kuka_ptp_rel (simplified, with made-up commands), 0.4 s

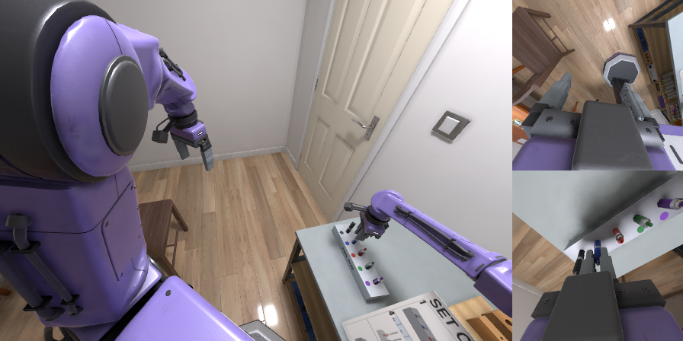R joints 87 23 73 66 -60 -86 143, 603 -144 119, 0 0 -100, -97 -25 0, 13. L joints 170 -14 -38 113 42 -81 -21, 382 411 422, 0 0 -100, 0 -100 0, 94. Torso joints 795. Base. Camera 122 42 757, 63 37 -68, 51 -86 0

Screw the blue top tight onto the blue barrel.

R: PTP_REL {A1 0.00, A2 -0.04, A3 -0.02, A4 -0.11, A5 0.06, A6 0.03, A7 -0.10}
R: GRIP(32.4)
